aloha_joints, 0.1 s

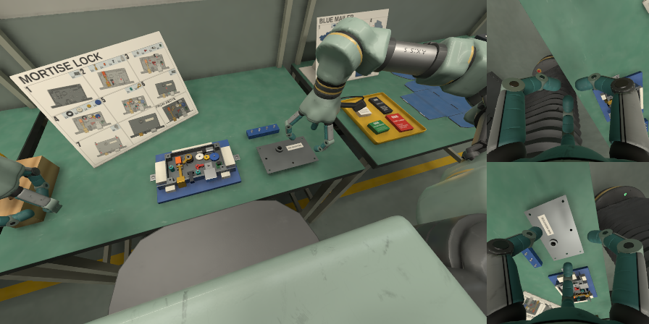R joints 97 64 -91 125 -122 113 74, 388 -304 136, 0 0 -100, -65 76 0, 74, tips 0 -52 147, 37 21 144, -36 20 143. L joints 98 71 -83 131 -121 122 21, 348 327 170, 0 0 -100, 100 4 0, 25, tips 0 21 132, 18 -10 133, -18 -10 133. Torso joints 313. Base. Camera 93 -21 537, 54 -17 -82, -29 -96 0
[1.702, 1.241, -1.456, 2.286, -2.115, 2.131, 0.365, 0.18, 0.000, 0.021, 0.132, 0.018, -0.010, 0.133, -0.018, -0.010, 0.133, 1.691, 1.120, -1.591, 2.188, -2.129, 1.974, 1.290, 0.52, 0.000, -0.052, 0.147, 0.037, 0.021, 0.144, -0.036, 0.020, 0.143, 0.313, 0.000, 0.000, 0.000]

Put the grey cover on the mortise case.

[1.702, 1.242, -1.456, 2.286, -2.115, 2.131, 0.365, 0.18, 0.000, 0.021, 0.132, 0.018, -0.010, 0.133, -0.017, -0.009, 0.133, 1.638, 1.076, -1.575, 2.146, -2.148, 1.944, 1.420, 0.38, 0.000, -0.042, 0.144, 0.026, 0.015, 0.133, -0.025, 0.015, 0.133, 0.313, 0.000, 0.000, 0.000]
